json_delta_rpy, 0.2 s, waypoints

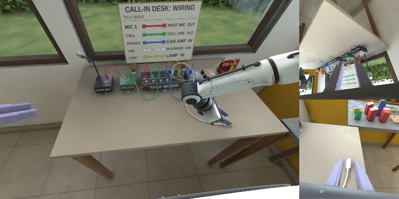R 397 -373 52, -8 -76 -64, -99 10 0, 32. L 418 358 194, 61 -55 -57, 67 74 0, 32. Base. Head -6 50. Camera 147 -8 525, 64 -7 -77, -10 -99 0

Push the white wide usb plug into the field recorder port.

{"right": {"position": {"x": -0.6, "y": -6.0, "z": -12.0}, "rotation": {"roll": 0.0, "pitch": 0.1, "yaw": 0.0}, "grip": 0.19}}
